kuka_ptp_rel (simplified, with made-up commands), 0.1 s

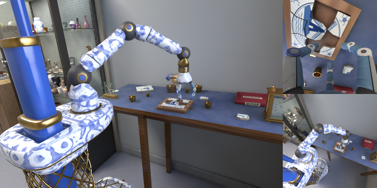R joints 27 49 -26 77 23 58 -48, 468 -383 50, 0 0 -100, 99 -17 0, 68, tips 0 -42 146, 36 21 146, -37 21 147. Torso joints 528. Base. Camera -475 -696 399, 80 52 -31, 52 -85 -8

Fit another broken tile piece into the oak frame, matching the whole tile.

PTP_REL {A1 -1.93, A2 -2.30, A3 0.89, A4 3.38, A5 -1.19, A6 -1.47, A7 -2.05}
GRIP(68.3)
